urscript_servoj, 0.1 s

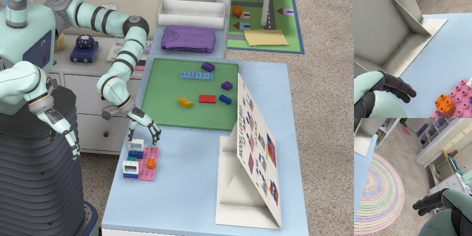R joints 112 117 -84 133 -126 91 -143, 413 -391 271, 0 0 -100, 93 -38 0, 81, tips 13 -10 103, 18 89 104, 3 90 105. L joints 102 19 -85 89 87 -103 136, 518 -85 97, 1 0 -100, -99 -15 -1, 67, tips 13 2 105, 17 -77 106, 4 -78 105. Torso joints 201. Base. Camera 1026 -1397 1204, -23 77 -59, 95 31 3
servoj([1.9479, 2.0454, -1.4684, 2.3144, -2.1932, 1.5842, -2.4925]) # right
rq_move(0) # right
set_thumb([0.013, -0.010, 0.103]) # right
set_index([0.018, 0.089, 0.104]) # right
set_middle([0.003, 0.090, 0.105]) # right
servoj([1.7717, 0.3336, -1.4812, 1.5490, 1.5105, -1.8002, 2.3780]) # left
rq_move(44) # left
set_thumb([0.013, 0.002, 0.105]) # left
set_index([0.017, -0.077, 0.106]) # left
set_middle([0.004, -0.078, 0.105]) # left
set_torso([0.201])
set_base([0.000, 0.000, 0.0000])

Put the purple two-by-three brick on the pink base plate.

servoj([1.9475, 2.0477, -1.4688, 2.3145, -2.1932, 1.5834, -2.4941]) # right
servoj([1.7095, 0.5589, -1.4737, 1.7572, 1.4481, -1.7400, 2.2843]) # left
rq_move(49) # left
set_thumb([0.013, 0.001, 0.105]) # left
set_index([0.017, -0.076, 0.106]) # left
set_middle([0.004, -0.077, 0.105]) # left
set_base([0.000, 0.000, -0.0002])
